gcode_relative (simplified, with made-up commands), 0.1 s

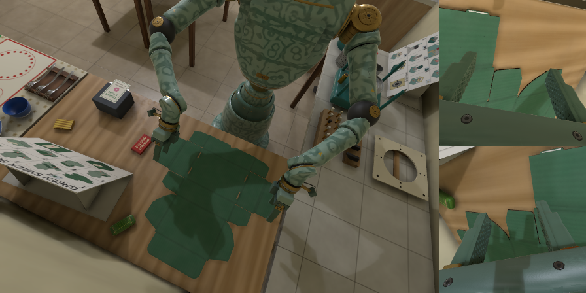R 670 -237 845, 53 -4 -85, -84 6 -53, 53. L 694 224 840, 52 -2 -86, 85 -4 52, 80. Base. Camera 920 19 1587, -45 -8 -89, -38 92 12

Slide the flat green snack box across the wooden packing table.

T1 G91 G1 X8.7 Y-1.0 Z-13.2 A-0.2 B-3.6 C-0.1 S28.0
T2 G91 G1 X8.6 Y-0.2 Z-13.3 A-0.1 B-3.7 C0.0 S52.5
